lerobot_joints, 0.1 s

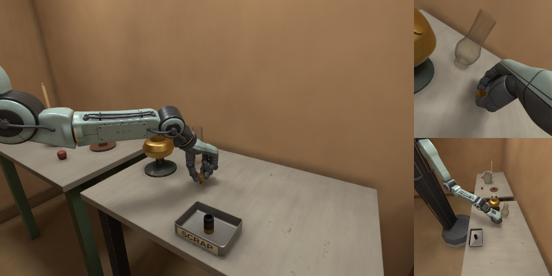R joints 22 18 70 17 -54 -28, 666 -166 37, 0 0 -100, 100 0 0, 17, tips 19 36 149, 31 73 150, 8 73 150, -13 49 78. Torso joints 720. Camera 212 -694 463, 63 68 -38, 73 -68 -1
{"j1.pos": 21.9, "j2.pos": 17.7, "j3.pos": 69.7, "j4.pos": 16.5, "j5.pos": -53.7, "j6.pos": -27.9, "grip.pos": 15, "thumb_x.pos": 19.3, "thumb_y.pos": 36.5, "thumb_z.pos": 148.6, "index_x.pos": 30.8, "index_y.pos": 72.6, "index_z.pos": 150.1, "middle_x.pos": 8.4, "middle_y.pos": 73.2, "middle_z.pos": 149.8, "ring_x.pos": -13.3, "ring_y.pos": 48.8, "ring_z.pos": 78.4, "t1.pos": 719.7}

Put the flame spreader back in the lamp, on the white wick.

{"j1.pos": 21.9, "j2.pos": 17.7, "j3.pos": 69.7, "j4.pos": 16.5, "j5.pos": -53.7, "j6.pos": -27.9, "grip.pos": 2, "thumb_x.pos": 20.4, "thumb_y.pos": 46.0, "thumb_z.pos": 146.1, "index_x.pos": 29.8, "index_y.pos": 68.2, "index_z.pos": 148.6, "middle_x.pos": 8.4, "middle_y.pos": 70.6, "middle_z.pos": 148.6, "ring_x.pos": -13.3, "ring_y.pos": 48.7, "ring_z.pos": 75.5, "t1.pos": 719.7}
